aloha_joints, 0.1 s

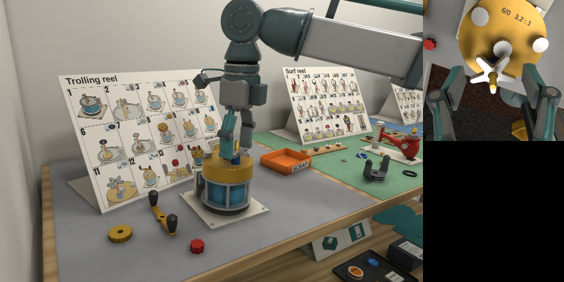R joints 48 101 137 138 0 -101 -164, 537 -531 147, 0 0 -100, -90 -44 0, 67. Torso joints 566. Base. Camera 846 -104 336, -48 -82 -32, -87 50 3
[0.829, 1.764, 0.137, 0.138, 0.001, -1.763, -2.858, 0.69, 0.566, 0.000, 0.000, 0.000]

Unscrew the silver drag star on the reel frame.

[0.829, 1.764, 0.137, 0.138, 0.001, -1.762, -2.661, 0.69, 0.566, 0.000, 0.000, 0.000]
